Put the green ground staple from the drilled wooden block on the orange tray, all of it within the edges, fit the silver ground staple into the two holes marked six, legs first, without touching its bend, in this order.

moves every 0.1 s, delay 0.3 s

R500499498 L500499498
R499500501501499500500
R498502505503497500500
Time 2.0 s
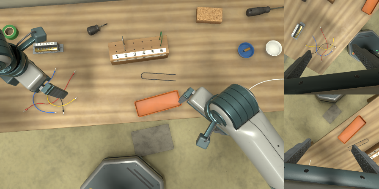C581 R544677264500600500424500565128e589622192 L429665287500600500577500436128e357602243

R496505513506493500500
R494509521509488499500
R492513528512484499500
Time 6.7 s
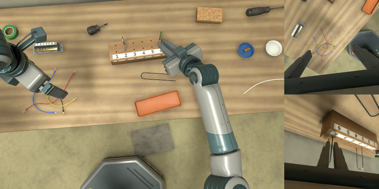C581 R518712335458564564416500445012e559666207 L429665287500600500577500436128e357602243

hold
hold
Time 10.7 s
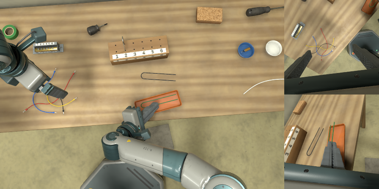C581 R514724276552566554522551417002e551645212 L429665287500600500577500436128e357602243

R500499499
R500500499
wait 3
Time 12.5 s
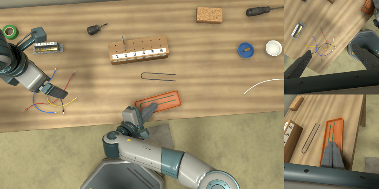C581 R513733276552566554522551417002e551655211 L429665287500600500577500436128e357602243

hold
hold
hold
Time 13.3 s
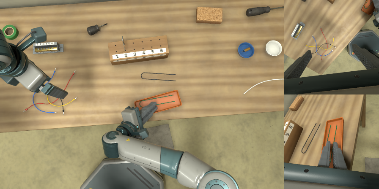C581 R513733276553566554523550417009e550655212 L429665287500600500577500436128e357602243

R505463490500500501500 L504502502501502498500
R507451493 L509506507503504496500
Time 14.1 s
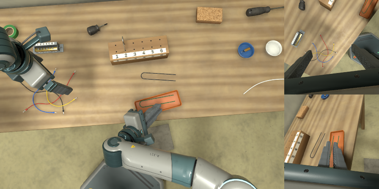C581 R517711272552566554522551417009e560640209 L435671294510599504570496428114e356612248

R546450492e540463477 L536530534510516483500
R548450491 L536529534510515483488
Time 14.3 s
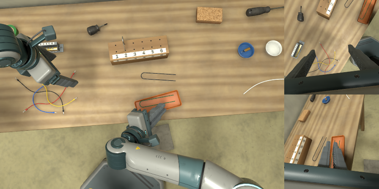C581 R521704272552566554523550417009e565635207 L441677300520598508563494422102e355621252

R547451492 L536529534510515483500
R545454492 L535529534510515483487
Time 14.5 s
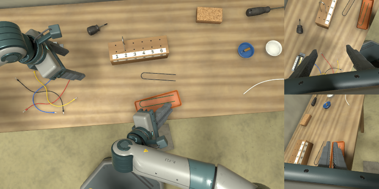C581 R528696271552566554523551417009e572628204 L447682306530595510554492416090e356629254

R536463494 L535530534510516484500
R525474495 L534529533510516484490
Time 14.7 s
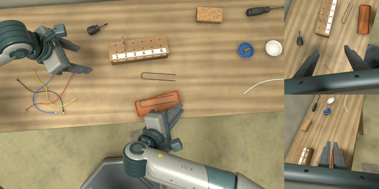C581 R536687270552566554523551417009e579622199 L453687312540591512545492411078e357635256

R513486497 L533527531509515484500
L529525528508513486500
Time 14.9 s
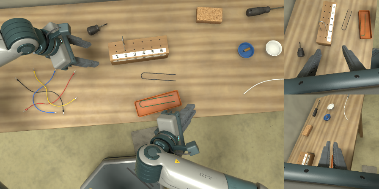C581 R544679269552566554522551417009e585618194 L459693318550586513536493407065e358642259

L522518520507509489500
L515511512505506493500
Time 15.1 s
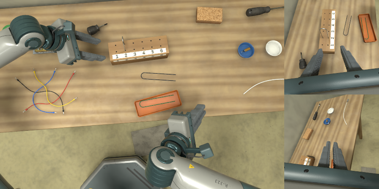C581 R548675268552566554522551417009e587616192 L465698324559580512526495403055e361652261

L507504505
hold
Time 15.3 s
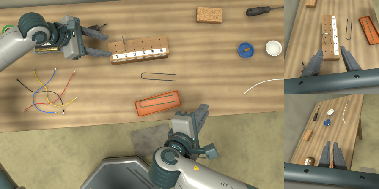C581 R548675268552566554522551417009e587616192 L470703329566574510517497402055e365660263

hold
hold
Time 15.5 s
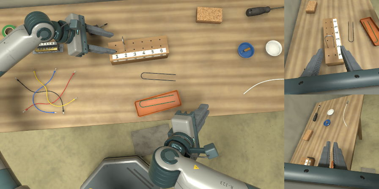C581 R548675268552566554522551417009e587616192 L472704331570571509514499401055e366663264

hold
hold
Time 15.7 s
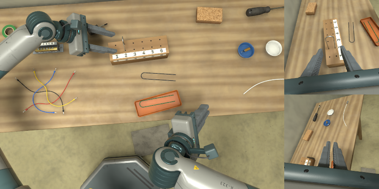C581 R549675268552566554522551417009e587616192 L473705332570571510514500401055e366663264

hold
L500497497
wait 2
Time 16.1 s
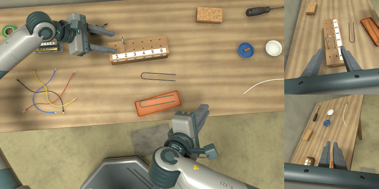C581 R548675268552566554522551417009e587616192 L473705332570571510514500401055e366663264

hold
L502502499
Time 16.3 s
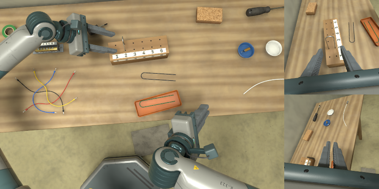C581 R548675268552566554522551417009e587616192 L473704331570571510514500401055e366663264

L506506499500500500497
L513514500
L519519501500499500492
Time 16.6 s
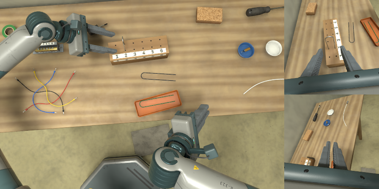C581 R548675268552566554522551417009e587616192 L473704331570571510514500401055e366663264

L522523501
L521521502501499500495
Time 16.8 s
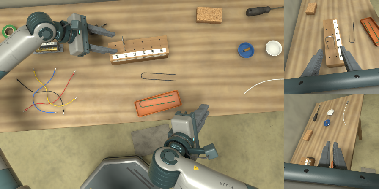C581 R548675268552566554522551417009e587616192 L474706332570571510514500401052e368665265

L515516501
L509509500
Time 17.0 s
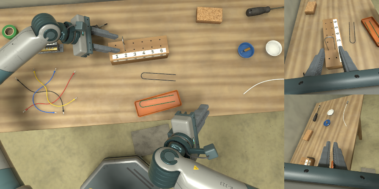C581 R548675268552566554522551417009e587616192 L477710332570571510514500401044e371670266

L504503499
hold
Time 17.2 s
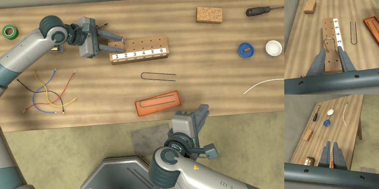C581 R548675268552566554522551417009e587616192 L481714333570571510515500401039e373673267

hold
L500499499500500500461
